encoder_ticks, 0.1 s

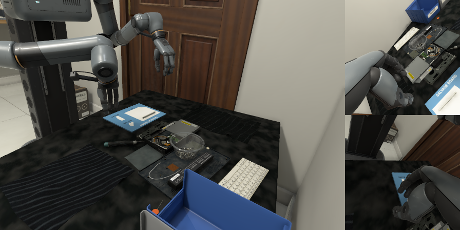R joints 26 21 -44 96 70 -96 -84, 401 -9 625, 1 0 -100, -77 64 0, 30, tips 17 23 123, 26 70 125, 6 70 125, -15 70 121. L joints -21 24 -5 138 19 -77 6, 417 278 729, -1 0 -100, -98 17 1, 40, tips 17 -18 124, 26 -75 125, 6 -75 125, -13 -40 67. Torso joints 526. Base. Camera 1021 -416 960, -54 72 -44, 77 63 7
2340,2282,1549,3143,2844,958,1091,30,17,23,123,26,70,125,6,70,125,-15,70,121,1812,2318,1996,3620,2267,1175,2119,40,17,-18,124,26,-75,125,6,-75,125,-13,-40,67,526,0,0,2048

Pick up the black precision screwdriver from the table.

2338,2284,1549,3149,2842,957,1093,30,17,22,124,25,70,125,6,70,125,-15,70,121,1807,2318,1996,3624,2267,1176,2119,40,17,-18,124,26,-75,125,6,-75,125,-13,-40,67,526,50,1,2064
